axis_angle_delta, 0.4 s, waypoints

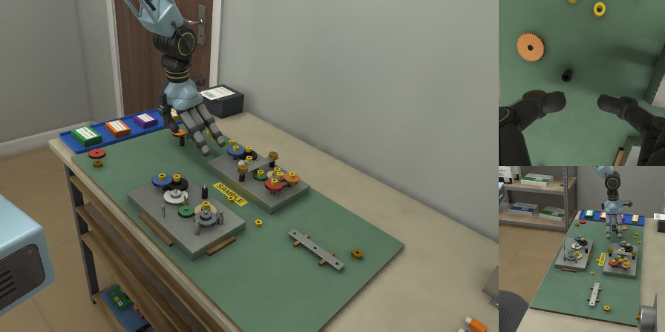R 762 250 66, 10 0 -99, -7 -100 0, 39, tips 0 -33 158, 30 125 156, 0 30 160, -30 125 157. Camera 47 -420 596, 72 44 -54, 57 -82 10

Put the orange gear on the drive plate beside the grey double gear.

position: 6.0 7.4 -2.0; rotation: 0.11 -0.37 -0.92 1.2; gripper: 3.9; thumb: 0.0 0.0 0.0; index: 0.0 0.0 0.0; middle: 0.0 0.0 0.0; ring: 0.0 -0.1 0.0
